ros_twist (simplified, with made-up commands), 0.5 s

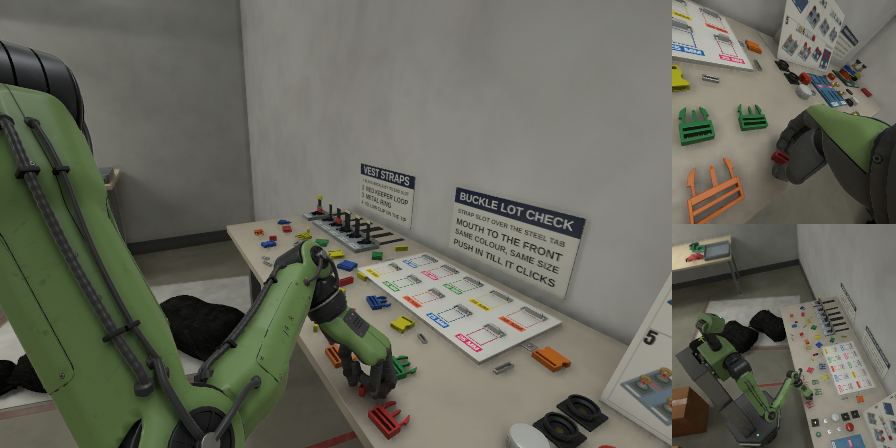R 350 -418 18, 0 -1 -100, 9 -100 1, 24, tips 15 27 124, 24 66 125, 6 67 126, -10 40 66. Base. Camera -52 -583 439, 83 46 -32, 49 -87 1

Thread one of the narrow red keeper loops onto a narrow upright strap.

twist: {linear: {x: 0.000, y: 0.000, z: 0.000}, angular: {x: 0.00, y: 0.00, z: 0.00}}
gripper: {position: 0.005}
thumb: {thumb_x: 0.000, thumb_y: 0.012, thumb_z: 0.000}
index: {index_x: 0.000, index_y: -0.015, index_z: 0.000}
middle: {middle_x: 0.000, middle_y: -0.019, middle_z: 0.000}
ring: {ring_x: 0.000, ring_y: 0.000, ring_z: 0.000}
cmd_vel: {linear: {x: 0.000, y: 0.000}, angular: {z: 0.000}}
